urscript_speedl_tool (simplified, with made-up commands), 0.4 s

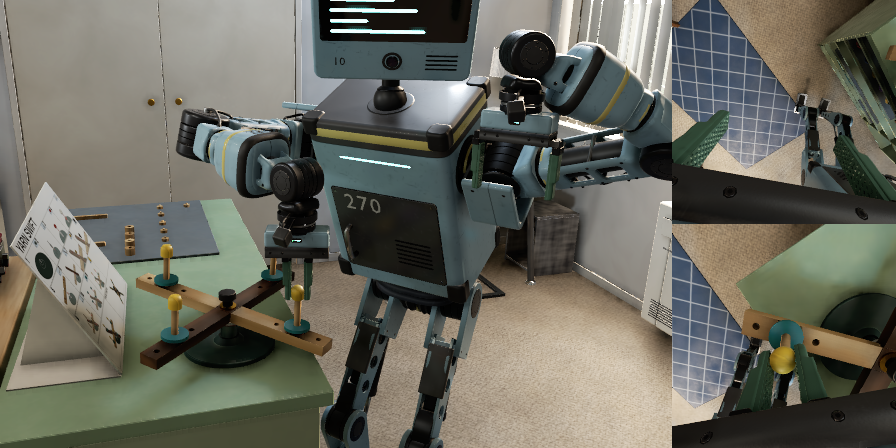R -62 491 1094, 0 100 -1, -100 0 1, 23. L 290 275 1041, -1 100 0, -84 -1 54, 110. Base. Camera 643, 0 31 95, 100 -1 0

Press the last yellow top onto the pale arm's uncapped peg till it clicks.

right: speedl(in_tool([-0.004, 0.006, -0.040, 0.00, 0.00, 0.00]), a=5)
right: rq_move(227)
left: speedl(in_tool([0.000, 0.000, 0.000, 0.00, 0.00, 0.00]), a=5)
left: rq_move(0)
set_base([0.000, 0.000, 0.000])
